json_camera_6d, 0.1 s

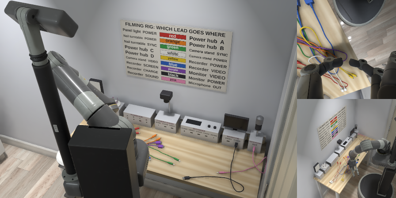R -214 262 1757, -5 79 61, -80 33 -49, 15, tips 0 -22 158, 30 125 157, 0 17 160, -30 122 160. Base. Camera 1312, -6 -81 -59
{"arm": {"position": [-0.214, 0.262, 1.757], "rotation": [0.594, 0.513, -0.619, -0.803, 0.335, -0.493], "gripper": 0.015, "thumb": [0.000, -0.022, 0.158], "index": [0.030, 0.125, 0.157], "middle": [0.000, 0.017, 0.160], "ring": [-0.030, 0.122, 0.160]}, "base": [0.000, 0.000, 0.000]}

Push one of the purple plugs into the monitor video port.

{"arm": {"position": [-0.218, 0.285, 1.749], "rotation": [0.479, 0.562, -0.674, -0.878, 0.285, -0.385], "gripper": 0.015, "thumb": [0.000, -0.021, 0.157], "index": [0.030, 0.124, 0.156], "middle": [0.000, 0.018, 0.160], "ring": [-0.030, 0.125, 0.157]}, "base": [0.000, 0.000, 0.000]}
